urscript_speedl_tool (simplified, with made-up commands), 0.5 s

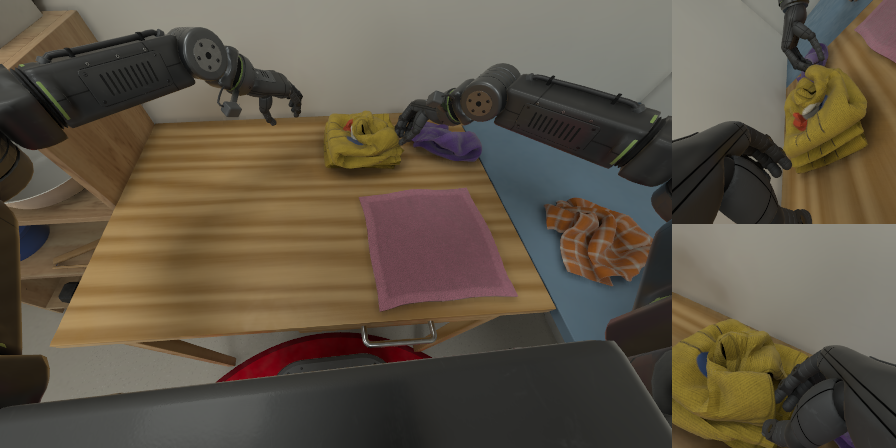R 149 396 491, -44 90 -7, -15 0 99, 16, tips 13 25 105, 18 53 106, 3 54 105, -11 54 102, -23 56 92. L -114 353 506, 4 97 24, -88 15 -44, 40, tips 12 -13 104, 18 -65 106, 4 -66 105, -10 -66 102, -23 -68 92. Base. Head -6 57. Camera 1265, 0 84 54, 100 0 0

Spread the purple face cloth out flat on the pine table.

right: speedl(in_tool([-0.034, 0.010, -0.026, 0.00, 0.14, 0.00]), a=5)
right: rq_move(205)
right: set_thumb([0.000, 0.000, 0.000])
right: set_index([0.000, 0.000, 0.000])
right: set_middle([0.000, 0.000, 0.000])
right: set_ring([0.000, 0.000, 0.000])
right: set_little([0.000, 0.000, 0.000])
left: speedl(in_tool([0.000, -0.001, 0.000, 0.00, 0.00, 0.00]), a=5)
left: rq_move(128)
left: set_thumb([0.000, 0.000, 0.000])
left: set_index([0.000, 0.000, 0.000])
left: set_middle([0.000, 0.000, 0.000])
left: set_ring([0.000, 0.000, 0.000])
left: set_little([0.000, 0.000, 0.000])
set_base([0.000, 0.000, 0.000])
set_head([0.00, 0.00])
